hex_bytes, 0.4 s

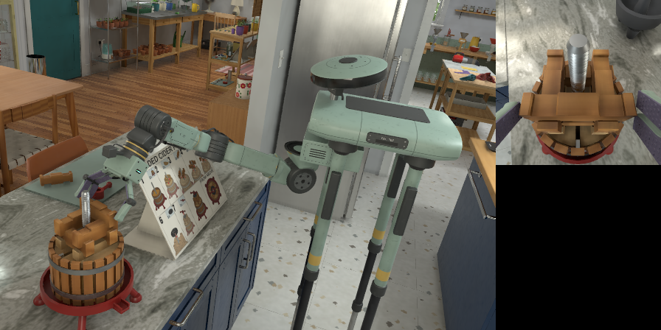R -282 556 876, -38 75 -54, -82 0 57, 117. Base. Camera 808, 5 41 91, 99 -13 0

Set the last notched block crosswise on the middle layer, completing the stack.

84A80F6E0800800800060800800800
